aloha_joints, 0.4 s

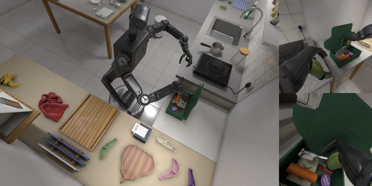R joints 62 21 -70 85 27 -68 65, 613 -35 131, 14 12 -98, 99 1 14, 11, tips 15 26 124, 25 53 126, 7 51 126, -10 43 56, -21 42 51. L joints 26 74 -23 118 89 -44 30, 456 235 252, 3 -58 -81, -97 16 -15, 59, tips 15 -10 125, 24 -84 126, 7 -84 125, -10 -40 66, -22 -39 59. Torso joints 461. Base. Camera 453 -809 1240, -17 48 -86, 87 48 9
[0.453, 1.294, -0.408, 2.064, 1.560, -0.771, 0.527, 0.62, 0.015, -0.010, 0.125, 0.024, -0.084, 0.126, 0.007, -0.084, 0.125, -0.010, -0.040, 0.066, -0.022, -0.039, 0.059, 1.086, 0.359, -1.215, 1.483, 0.472, -1.189, 1.127, 0.12, 0.015, 0.026, 0.124, 0.025, 0.053, 0.126, 0.007, 0.051, 0.126, -0.010, 0.043, 0.056, -0.021, 0.042, 0.051, 0.461, 0.000, 0.000, 0.000]

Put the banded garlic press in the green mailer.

[0.453, 1.294, -0.408, 2.064, 1.560, -0.771, 0.527, 0.62, 0.015, -0.010, 0.125, 0.024, -0.084, 0.126, 0.007, -0.084, 0.125, -0.010, -0.040, 0.066, -0.021, -0.039, 0.059, 1.013, 0.423, -1.150, 1.498, 0.524, -1.013, 1.129, 0.00, 0.020, 0.065, 0.107, 0.019, 0.035, 0.117, 0.004, 0.031, 0.113, -0.010, 0.044, 0.055, -0.021, 0.042, 0.051, 0.461, 0.000, 0.000, 0.000]
